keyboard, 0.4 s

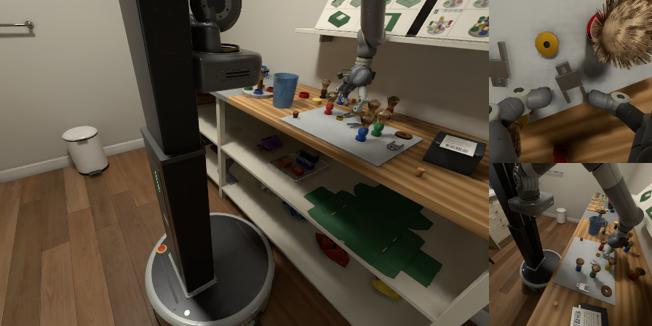R 482 326 973, 0 100 0, -13 0 99, 44, tips 0 -35 158, 30 122 160, 0 32 160, -30 125 157. Base. Camera 1226, 2 55 84, 100 -3 0

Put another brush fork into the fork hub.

> f28 w1
